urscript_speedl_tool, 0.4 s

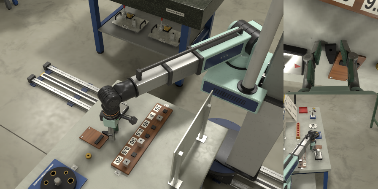R -125 1038 715, 0 100 0, -24 0 -97, 40. Base. Camera 1057, 0 74 67, 100 1 0

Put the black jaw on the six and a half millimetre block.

speedl(in_tool([0.000, 0.001, 0.001, 0.00, 0.00, 0.00]), a=5)
rq_move(248)
set_base([0.000, 0.000, 0.000])
